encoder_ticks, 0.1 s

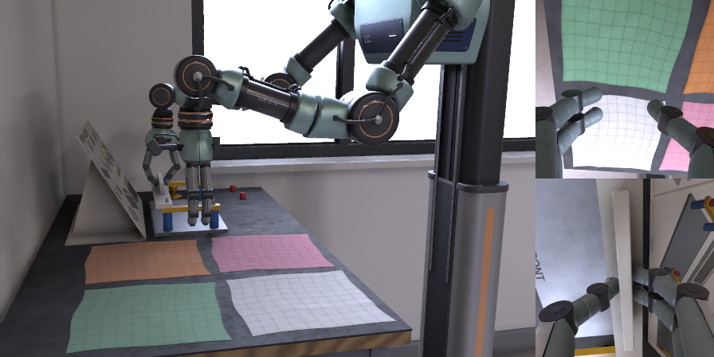R joints 37 16 53 13 -87 -10, 605 -381 114, 5 0 -100, 100 1 5, 8, tips 0 -12 145, 12 13 147, -12 13 147. L joints 29 0 80 0 -108 93, 566 237 177, 1 0 -100, 5 -100 0, 45, tips 0 32 145, 12 -31 147, -12 -30 146. Torso joints 856. Base. Camera 656 1197 426, -22 -96 -19, -98 22 1
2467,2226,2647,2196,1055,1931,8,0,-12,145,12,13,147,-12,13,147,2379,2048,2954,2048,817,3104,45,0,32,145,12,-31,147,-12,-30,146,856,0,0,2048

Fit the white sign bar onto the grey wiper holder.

2466,2227,2645,2197,1057,1930,12,0,-15,145,12,15,146,-12,15,146,2380,2047,2953,2048,817,3104,45,0,32,145,12,-31,146,-12,-30,146,856,0,0,2048
